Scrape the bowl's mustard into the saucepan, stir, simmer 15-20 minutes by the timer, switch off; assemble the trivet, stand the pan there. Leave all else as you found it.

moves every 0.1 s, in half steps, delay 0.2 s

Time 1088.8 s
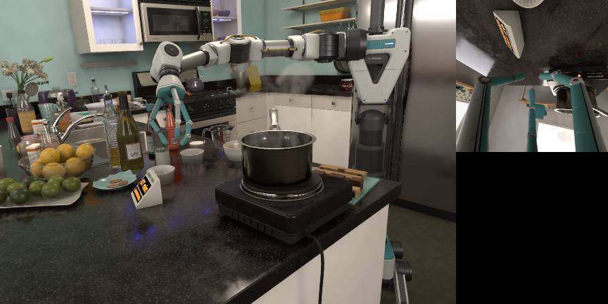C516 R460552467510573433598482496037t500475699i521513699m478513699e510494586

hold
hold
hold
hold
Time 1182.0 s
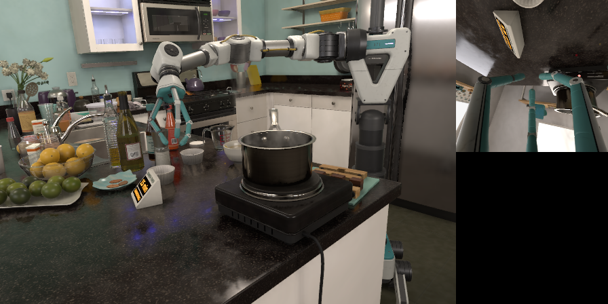C516 R460552467510573433598482496037t500475699i521513699m478513699e510494586

hold
hold
hold
hold
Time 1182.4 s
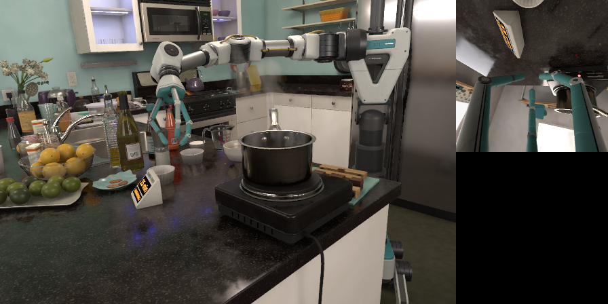C516 R460552467510573433598482496037t500475699i521513699m478513699e510494586

hold
hold
hold
hold
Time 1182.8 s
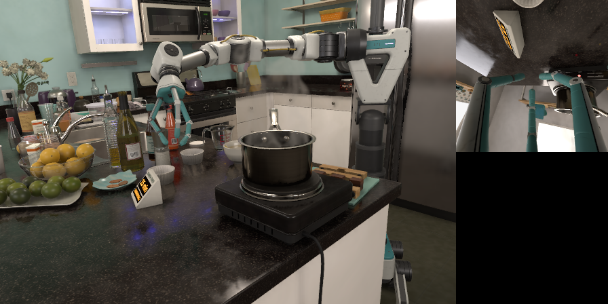C516 R460552467510573433598482496037t500475699i521513699m478513699e510494586

hold
hold
hold
hold
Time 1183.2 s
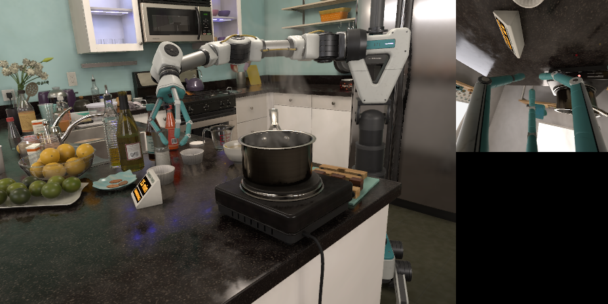C516 R460552467510573433598482496037t500475699i521513699m478513699e510494586

hold
hold
hold
hold
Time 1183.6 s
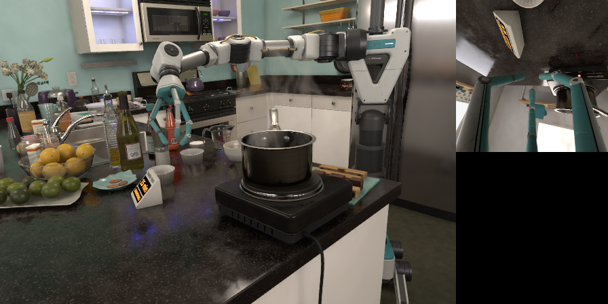C516 R460552467510573433598482496037t500475699i521513699m478513699e510494586

hold
hold
hold
hold
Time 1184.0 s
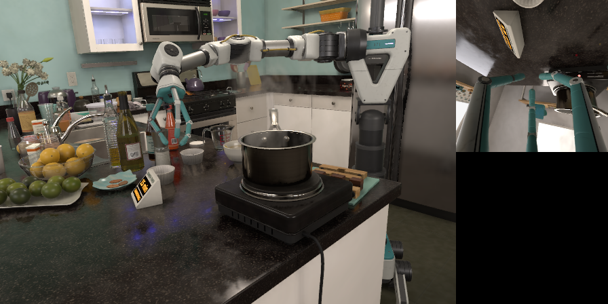C516 R460552467510573433598482496037t500475699i521513699m478513699e510494586

hold
hold
hold
hold
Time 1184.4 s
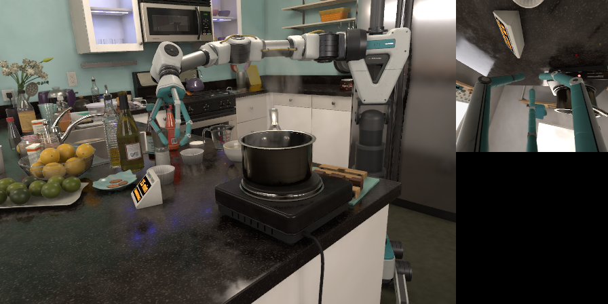C516 R460552467510573433598482496037t500475699i521513699m478513699e510494586

hold
hold
hold
hold
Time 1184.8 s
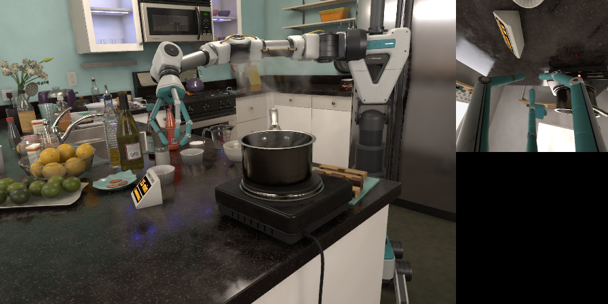C516 R460552467510573433598482496037t500475699i521513699m478513699e510494586

hold
hold
hold
hold
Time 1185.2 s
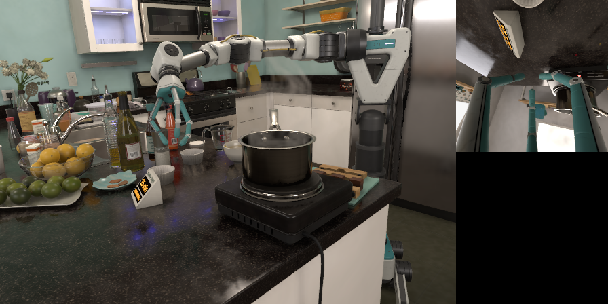C516 R460552467510573433598482496037t500475699i521513699m478513699e510494586

hold
hold
hold
hold
